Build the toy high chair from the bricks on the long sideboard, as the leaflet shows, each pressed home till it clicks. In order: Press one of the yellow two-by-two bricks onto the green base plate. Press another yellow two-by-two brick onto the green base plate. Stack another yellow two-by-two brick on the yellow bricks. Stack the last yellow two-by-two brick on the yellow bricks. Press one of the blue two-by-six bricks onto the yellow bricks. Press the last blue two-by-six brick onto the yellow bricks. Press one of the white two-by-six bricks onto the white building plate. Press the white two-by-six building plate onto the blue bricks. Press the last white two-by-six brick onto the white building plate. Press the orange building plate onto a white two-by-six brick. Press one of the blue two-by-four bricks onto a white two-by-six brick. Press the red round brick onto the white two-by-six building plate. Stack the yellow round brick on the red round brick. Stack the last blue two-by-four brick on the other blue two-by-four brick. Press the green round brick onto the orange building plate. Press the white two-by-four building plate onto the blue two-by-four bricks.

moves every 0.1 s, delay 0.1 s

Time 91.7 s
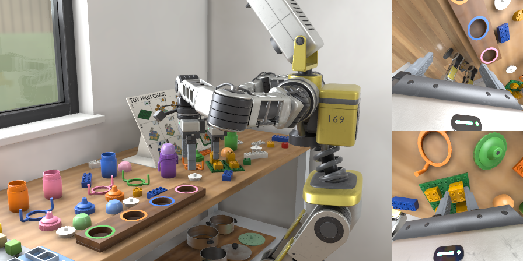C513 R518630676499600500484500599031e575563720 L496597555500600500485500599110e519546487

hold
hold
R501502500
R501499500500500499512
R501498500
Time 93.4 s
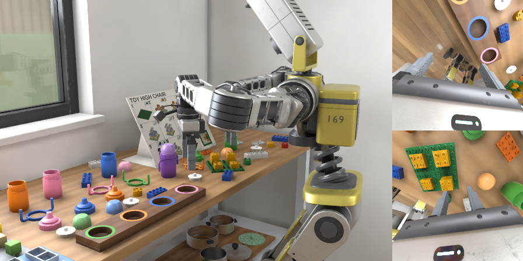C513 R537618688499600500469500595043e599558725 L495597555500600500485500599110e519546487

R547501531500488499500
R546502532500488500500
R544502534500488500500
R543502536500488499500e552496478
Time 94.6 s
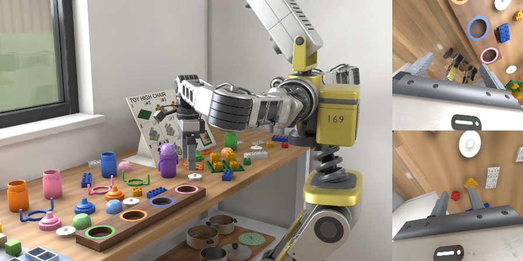C513 R591620737500600500425500566046e654554704 L495597555500600500485500599110e519546487

R527502549500488500500
R527502549501488500500
R526503549501488499500
R525504548501488499500
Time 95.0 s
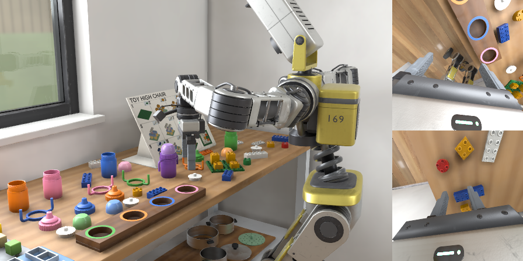C513 R604621758499600499414500552046e652554706 L495597555500600500485500599110e519546487

R523507544501489500500e481505516
R518509533501492500500e483505513
R511509522501494500500e486503511
R504505511e492501505
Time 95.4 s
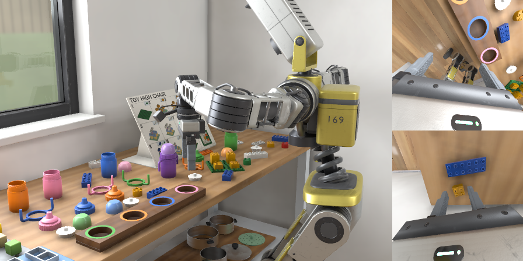C513 R614623776500600500408500539046e645555712 L495597555500600500485500599110e519546487

hold
hold
hold
hold
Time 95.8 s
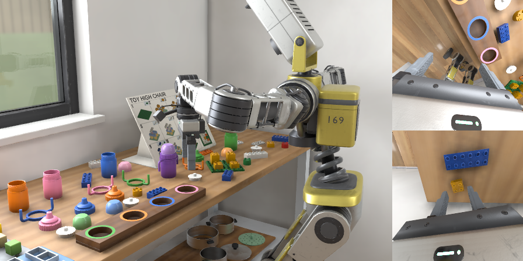C513 R615625779500600500407500536046e643556713 L495597555500600500485500599110e519546487

hold
R500515500
R500529501
R500529501
R500521500
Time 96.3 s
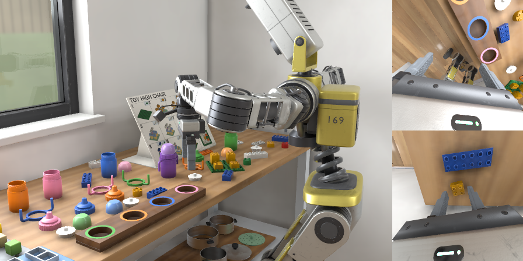C513 R615631779500600500407500536046e641556714 L495597555500600500485500599110e519546487

R501511500
hold
R500500500
R500500500500499500460
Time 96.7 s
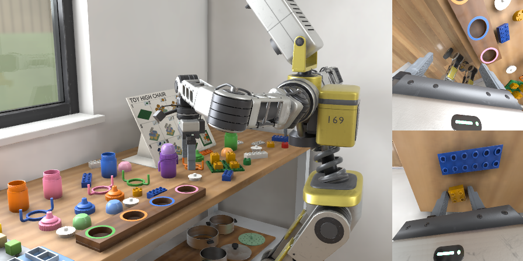C513 R616637779500600500407500536046e639556716 L495597555500600500485500599110e519546487

R500500500500500500460
R500500500500500500465
hold
hold
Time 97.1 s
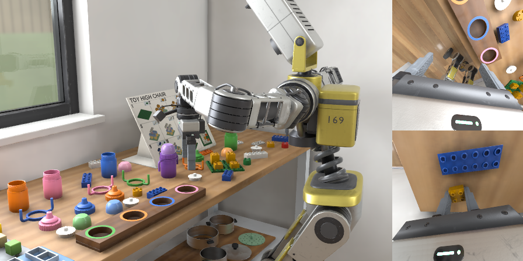C513 R615637779500600500407500536031e639556716 L495597555500600500485500599110e519546487

hold
R500486500
R499471498
R494464490499499500500e515498492
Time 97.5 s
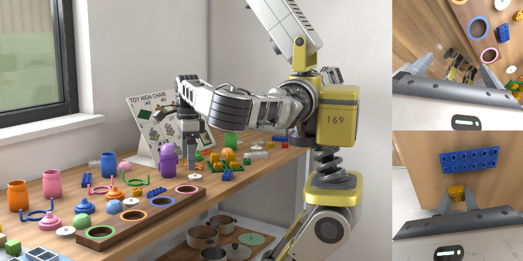C513 R615633779500600500406499535031e640556715 L495597555500600500485500599110e519546487

R487465481499498499500e517499489
R479472470500496499500e519498487
R473482460500495500500e519498486
R470490455500494501500
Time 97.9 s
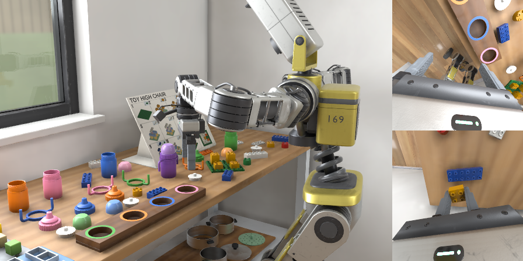C513 R610620771500600500405500532031e647555710 L495597555500600500485500599110e519546487

R469495454499494500500
R469499453499494500500
R469501453499494500500e504501497
R469501453499494501500e500502500
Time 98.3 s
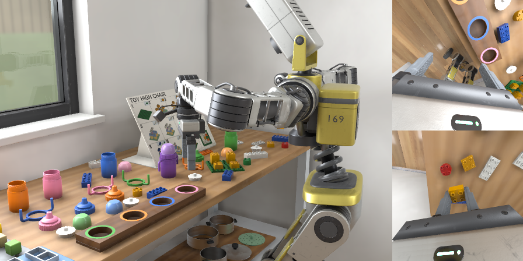C513 R595617749501600501403500523031e652554706 L495597555500600500485500599110e519546487

R468501453499494501500e495502504
R468501453499494500500
R469501453499494500500
R469500453499494500500
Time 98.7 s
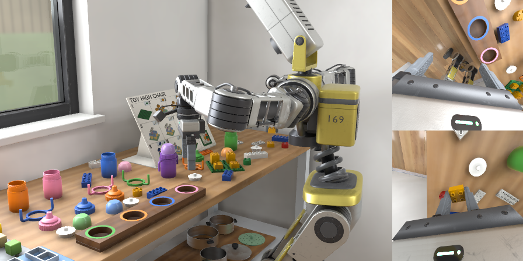C513 R581617729500600501401500514031e651554707 L495597555500600500485500599110e519546487

R469500454499494500500
R469500454499494500500
R469500454499494500500
R469500454500494501500
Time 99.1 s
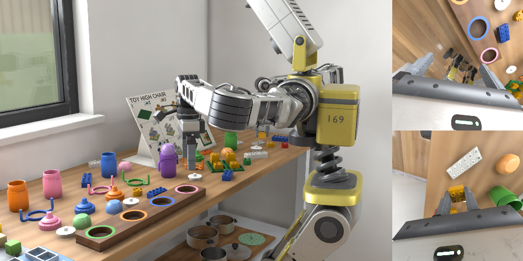C513 R570617711500600500400500506031e641554714 L495597555500600500485500599110e519546487

R469500454500494501500
R469500454499494500500
R469500454499494500500e439504514
R469501454500494500500e435503509
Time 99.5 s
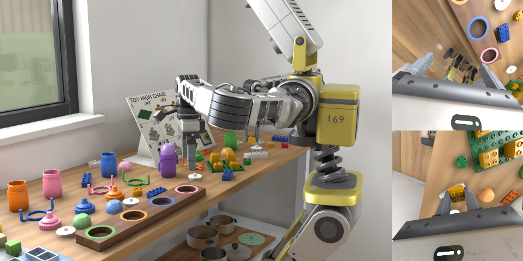C513 R554617689500600500400500495031e620556723 L495597555500600500485500599110e519546487

R470502454500495500500e432502502
R471506456499495500500
R473509460499495501500
R480515471500496501500
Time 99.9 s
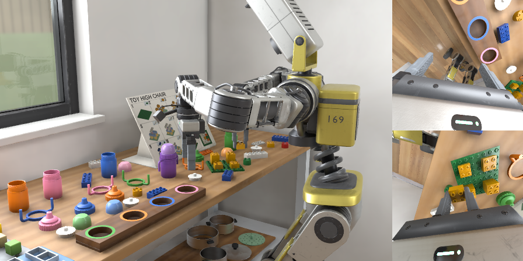C513 R541619669501600500401501487031e591558724 L495597555500600500485500599110e519546487

R489519483
R496520493499499500500
R499517498
R500510500
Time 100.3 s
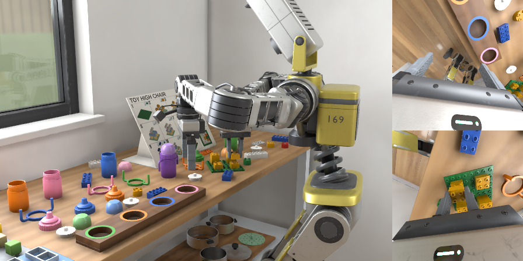C513 R537627663500600500401500484031e579562721 L495597555500600500485500599110e519546487

hold
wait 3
R500501501
R500502501
R500503500
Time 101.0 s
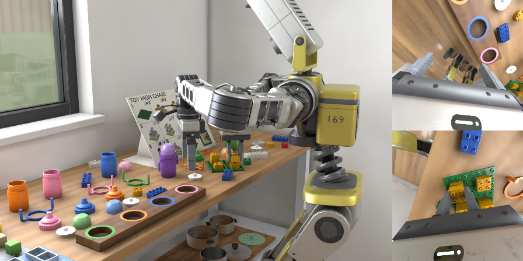C513 R537628663500600500401500484031e579564721 L495597555500600500485500599110e519546487

R500503500
R500504500
R500505500
R500507500
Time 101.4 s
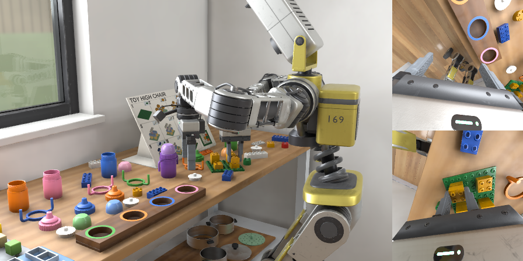C513 R537630663500600500401500484031e579564721 L495597555500600500485500599110e519546487

R500508500
R500506500500500500500
hold
hold
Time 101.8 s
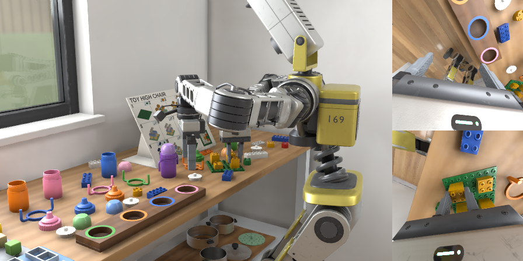C513 R537630663500600500401500484031e579565721 L496597555500600500485500599110e519546487

R500502500
R500499500500500500512
R500498500
hold
hold
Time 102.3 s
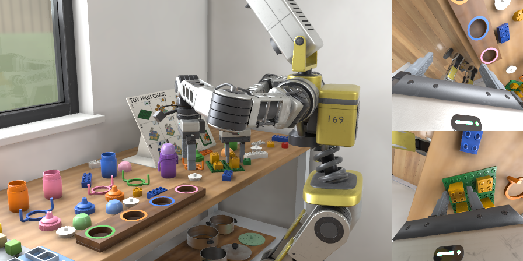C513 R537630663500600500401500484043e579564721 L495597555500600500485500599110e519546487

R500498501
R500487500
R501477501
R505476509500501500500
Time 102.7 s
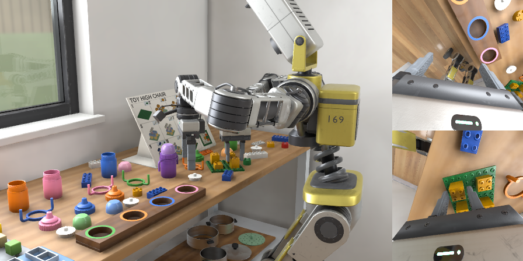C513 R537628663500600500401500484043e579563721 L495597555500600500485500599110e519546487

R511481520
R519487533500502500500
R525493542500503500500
R528497546500504499500
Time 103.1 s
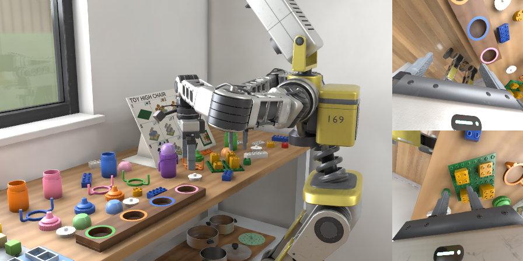C513 R541619671499600500401500486043e591559724 L495597555500600500485500599110e519546487

R528500548500503499500
R528502548500503500500
R528503548500504500500
R528502548500504500500
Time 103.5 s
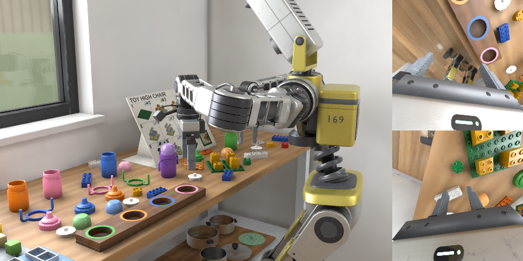C513 R554619692500600499400500491043e619557723 L495597555500600500485500599110e519546487

R528502548501503500503
R527503548501503500500e535499484 Le500499500
R527503548500503499500
R528503548500503500500
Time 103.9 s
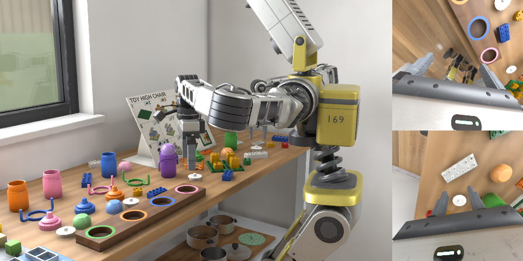C513 R566620713500600500400500496046e638555716 L495597555500600500485500599110e519546487

R528504547501503500500
R527505545501503500500
R524507542500503499500e507501496
R518509532e503503498
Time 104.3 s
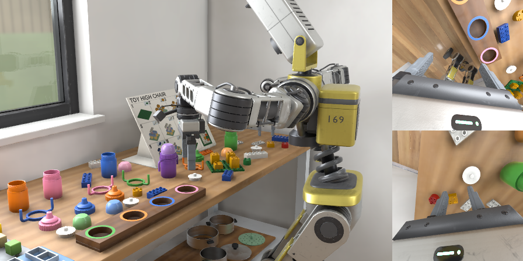C513 R578621733500600500400500501046e646554711 L495597555500600500485500599110e519546487

R511510520501502500500
R506506509
R502502503
hold
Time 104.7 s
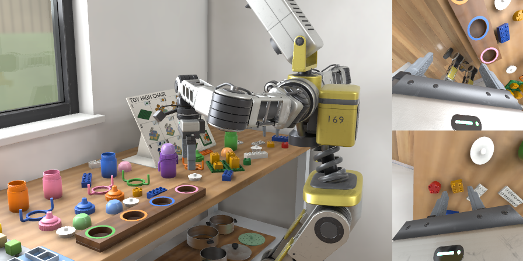C513 R584625743500600500400500504046e647554710 L495597555500600500485500599110e519546487

hold
hold
hold
R500514500
R500528500
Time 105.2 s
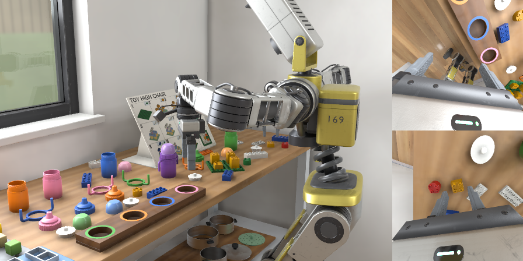C513 R584625743500600500400500504046e647554711 L495597555500600500485500599110e519546487

R500529500
R500521500
R500511501
hold
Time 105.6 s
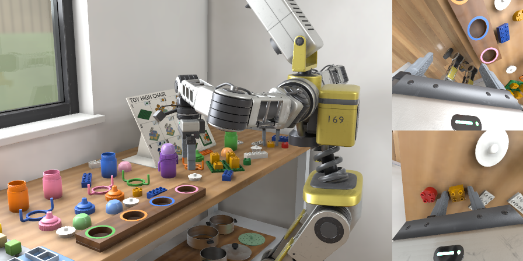C513 R584636743500600500400500504046e644554713 L495597555500600500485500599110e519546487

hold
R500499499500500500460
R500500499500500500460
R500500500500500500462
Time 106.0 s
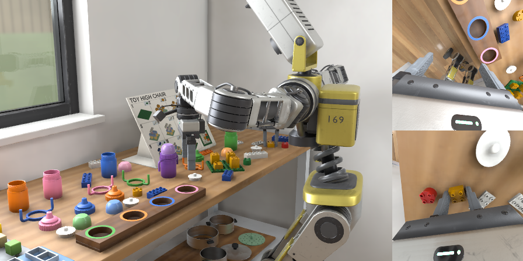C513 R584637743500600500400500504031e644554713 L495597555500600500485500599110e519546487

hold
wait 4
R500486500
R499471499
R493464491e507502496
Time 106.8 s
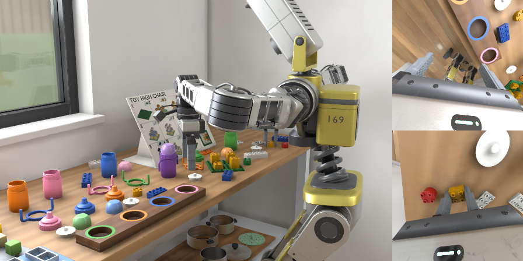C513 R584634743500600500400500504031e644554712 L495597555500600500485500599110e519546487

R486465482500499500500
R477472471500497500500
R471482461
R468490457499497500500
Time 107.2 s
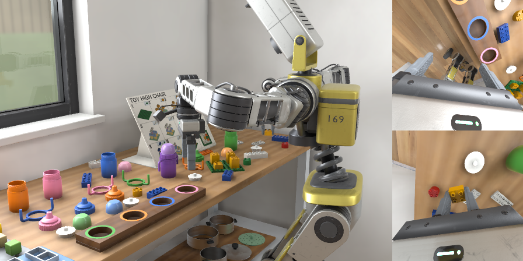C513 R578620736500600500400500502031e646554711 L495597555500600500485500599110e519546487

R467495456499497500500
R466499455500497500500
R466500455500497500500
R467500456499497500500
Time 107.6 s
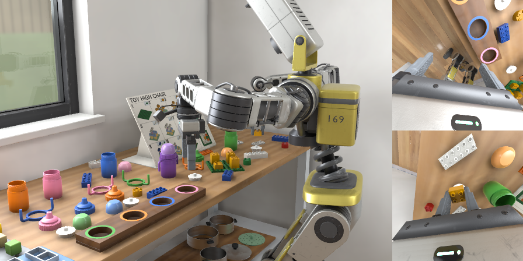C513 R564617716500600501400500498031e635555717 L495597555500600500485500599110e519546487

R467500456499497500500
R466500455500497500500
R466500455500497500500e445502509 Le500501500
R467500456500497500500e443500505
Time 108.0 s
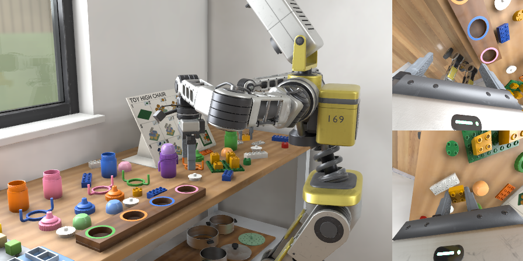C513 R549617697500600500400500493031e615557724 L495597555500600500485500599110e519546487

R467500457500497501500e440501498
R467501456499497501500e440502493
R466502456499497501500e441504488
R467505457500497500500e443505484
